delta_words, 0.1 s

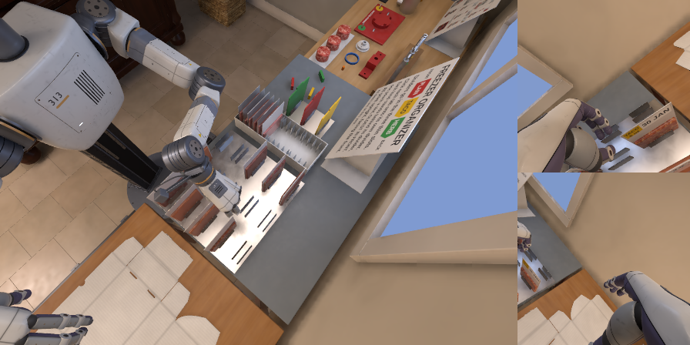R -331 441 -75, 0 100 0, 93 0 -37, 96, tips 15 -12 123, 21 106 124, 4 106 125, -13 107 122, -28 104 102. L -93 684 148, 1 100 0, -78 0 63, 15, tips 15 -32 125, 24 -62 125, 6 -62 125, -10 -40 66, -21 -40 59. Base. Camera 906, 1 94 35, 100 -1 0

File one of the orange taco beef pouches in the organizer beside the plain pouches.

R right 0 tipaway 0 L left 20 down 18 near 47 tipaway 0t500500500i500500500m500499500r500500500l499500499
